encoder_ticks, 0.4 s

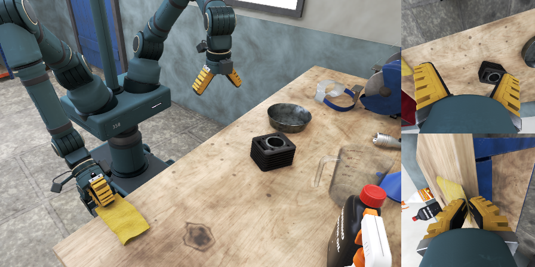R joints 27 28 -10 130 -30 -38 -96, 512 -388 907, 79 -4 -61, -61 3 -79, 2. L joints -20 40 10 75 -25 77 11, 585 -5 1126, 0 0 -100, 43 91 0, 87. Torso joints 97. Camera 1052 -628 1517, -53 62 -58, 76 65 1
2351,2370,1935,3527,1707,1620,952,2,1825,2502,2161,2900,1765,2920,2171,87,97

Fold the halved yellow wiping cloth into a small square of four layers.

2295,2310,1938,3470,1726,1883,987,2,1825,2502,2161,2900,1765,2920,2170,87,97
